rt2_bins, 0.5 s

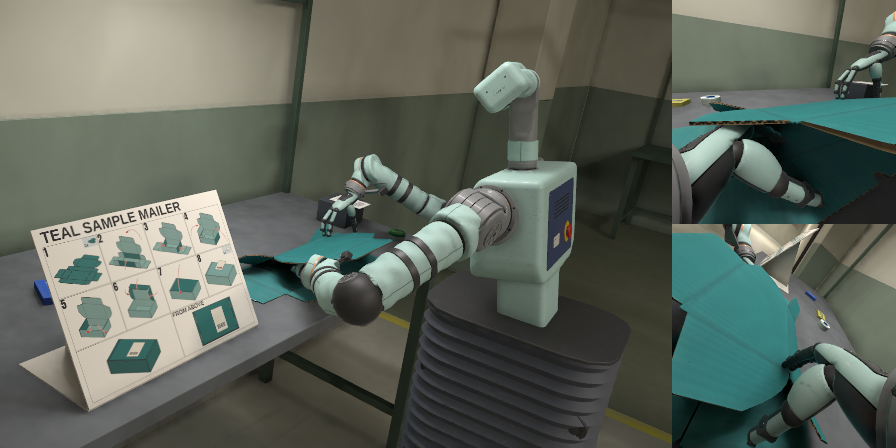R 553 -88 841, -14 5 -99, 42 91 -1, 81, tips 13 -10 103, 17 82 106, 4 89 105. L 463 161 792, 2 -75 -66, -99 7 -10, 77, tips 21 4 105, 17 -83 106, 7 -89 104. Base. Camera -279 1414 1441, 47 -82 -32, -84 -53 14

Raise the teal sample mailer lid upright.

0 126 124 156 147 163 87 2 128 128 128 129 129 128 128 128 128 128 128 128 128 128 128 9 128 130 128 128 127 128 128 128 128 128 128 128
